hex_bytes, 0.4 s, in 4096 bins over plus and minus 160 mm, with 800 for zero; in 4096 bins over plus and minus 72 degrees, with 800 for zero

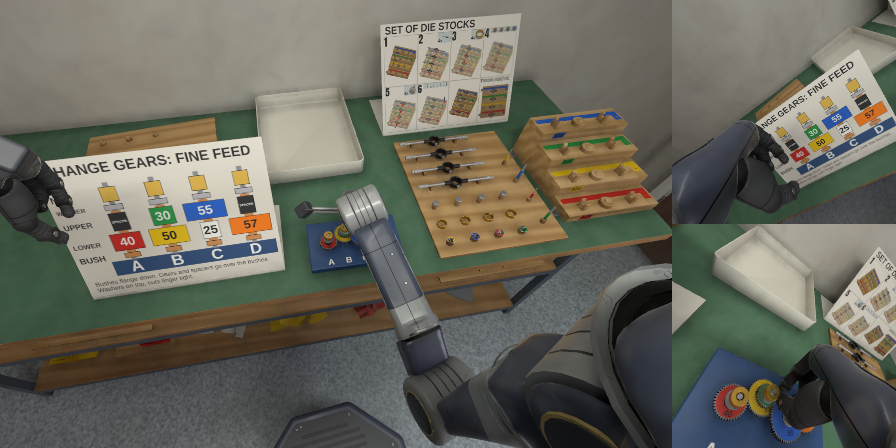R 33 625 439, 1 100 0, 3 0 100, 0, tips 12 44 121, 17 51 124, 7 45 63, -10 43 56, -22 42 51. L -346 334 242, -1 100 0, 25 0 -97, 14, tips 15 -27 124, 15 -67 126, 7 -44 74, -10 -40 66, -21 -39 59. Base. Head -14 54. Camera 682, 0 81 58, 100 0 0

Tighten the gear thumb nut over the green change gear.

80A7FF7FF800800800CBF7E56478807BB9E789D7F38008708027E286E7FC7F283B7F37FE804800800800DBF800800800800800800800800800800800800800800800801802801800800
